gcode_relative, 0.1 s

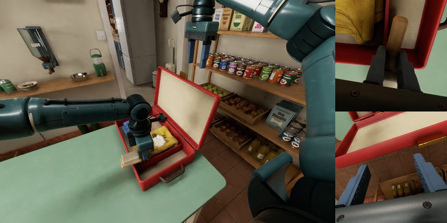R 495 -342 401, 0 0 -100, 100 0 0, 65. L 406 -87 119, 1 1 -100, -100 4 -1, 17. Base. Head -26 35. Camera 108 -38 521, 73 -35 -58, -43 -90 0

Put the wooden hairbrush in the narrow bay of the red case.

T2 G91 G1 X-3.0 Y-8.5 Z-0.1 A0.0 B0.0 C1.0 S9.0
